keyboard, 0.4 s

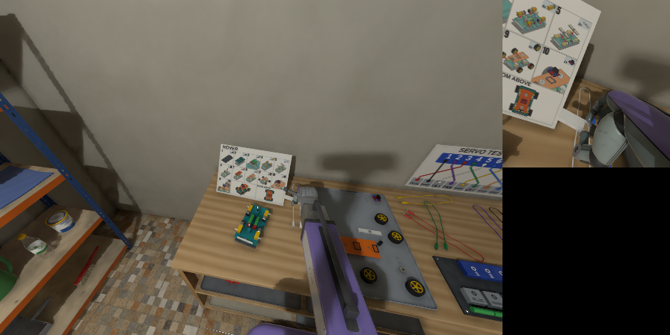R 230 786 637, -22 97 10, 46 1 89, 3, tips 18 30 104, 19 61 104, 7 34 79, -8 29 71, -17 31 63. Base. Camera 1680, 0 65 76, 100 0 0

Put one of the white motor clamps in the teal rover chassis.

> a102 r25 s39 q3 x2
